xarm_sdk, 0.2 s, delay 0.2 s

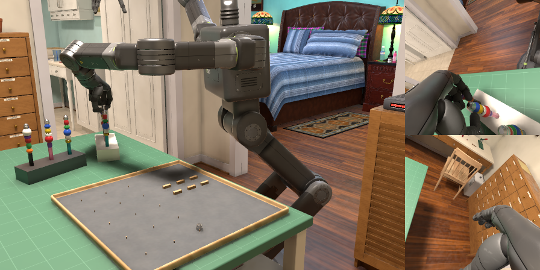R 418 -370 478, 0 0 -100, 100 0 0, 96, tips 15 -12 123, 21 106 124, 4 106 125, -13 107 122, -28 104 102. L 480 45 140, 0 1 -100, 50 87 1, 11, tips 17 -28 107, 18 -65 108, 6 -43 74, -10 -40 66, -21 -39 59. Base. Camera 479 1350 423, -24 -93 -28, -97 26 -1
right.set_servo_cartesian([417.8, -370.0, 478.3, 179.9, -0.1, 90.0])
right.set_gripper_position(850)
right.move_thumb(14.9, -12.0, 123.1)
right.move_index(21.1, 105.6, 124.2)
right.move_middle(3.9, 106.3, 125.3)
right.move_ring(-12.5, 106.7, 121.6)
right.move_little(-28.2, 104.4, 102.2)
left.set_servo_cartesian([480.0, 44.8, 140.0, 179.6, -0.1, 150.2])
left.set_gripper_position(101)
left.move_thumb(17.1, -28.0, 106.6)
left.move_index(17.6, -65.4, 107.7)
left.move_middle(6.0, -43.2, 73.9)
left.move_ring(-9.7, -40.0, 65.9)
left.move_little(-21.4, -39.1, 59.3)
base.move(0.0, 0.0, 0.0)

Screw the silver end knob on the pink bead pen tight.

right.set_servo_cartesian([417.4, -370.6, 478.3, 179.9, -0.2, 90.0])
left.set_servo_cartesian([481.1, 47.0, 140.5, 179.8, 0.4, 194.3])
left.move_thumb(17.0, -28.0, 106.6)
left.move_index(17.6, -65.2, 107.6)
left.move_middle(5.7, -43.5, 73.8)
left.move_ring(-9.7, -40.1, 65.5)
left.move_little(-21.2, -39.1, 58.8)
base.move(-0.2, 0.2, 0.0)
